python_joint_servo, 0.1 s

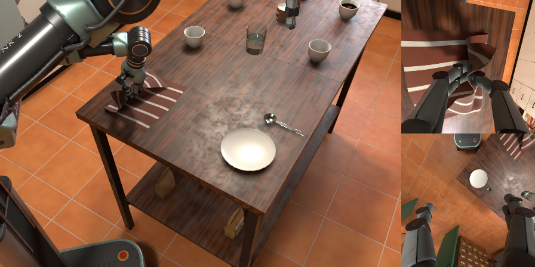R joints 109 -20 8 7 -116 -67, 623 -14 591, 0 0 -100, 0 100 0, 126, tips 0 -75 146, 12 74 147, -12 74 147. L joints -10 23 104 16 -110 -42, 305 377 62, -28 14 -95, -65 70 29, 0, tips 0 7 146, 12 0 147, -12 -5 147. Torso joints 940. Camera 357 -608 951, 13 64 -76, 98 -21 -1
right.servo_j([1.907, -0.357, 0.137, 0.127, -2.021, -1.177])
right.gripper.move(0.126)
right.move_thumb(0.000, -0.075, 0.146)
right.move_index(0.012, 0.074, 0.147)
right.move_middle(-0.012, 0.074, 0.147)
left.servo_j([-0.168, 0.402, 1.823, 0.280, -1.926, -0.737])
left.gripper.move(0.000)
left.move_thumb(0.000, 0.007, 0.146)
left.move_index(0.012, 0.000, 0.147)
left.move_middle(-0.012, -0.005, 0.147)
torso.move(0.940)

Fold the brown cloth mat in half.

right.servo_j([1.907, -0.357, 0.136, 0.128, -2.021, -1.176])
left.servo_j([-0.078, 0.265, 1.776, 0.149, -1.944, -0.786])
left.move_thumb(0.000, -0.011, 0.137)
left.move_index(0.012, 0.013, 0.140)
left.move_middle(-0.012, 0.010, 0.140)
